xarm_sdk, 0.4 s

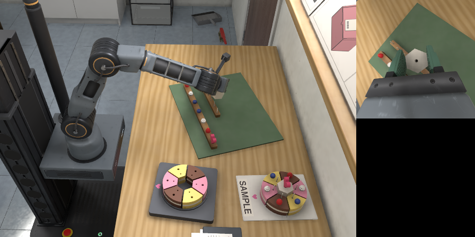R 583 161 130, 31 72 -62, 92 -40 -1, 45. Base. Camera 467 -886 1002, -3 70 -72, 100 4 0
arm.set_servo_cartesian([583.3, 160.9, 130.0, -179.1, -51.5, 65.6])
arm.set_gripper_position(410)
base.move(0.0, 0.0, 0.0)

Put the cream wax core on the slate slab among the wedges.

arm.set_servo_cartesian([553.5, 59.1, 144.6, -177.8, -57.2, 26.0])
arm.set_gripper_position(365)
base.move(0.1, 0.0, 0.0)
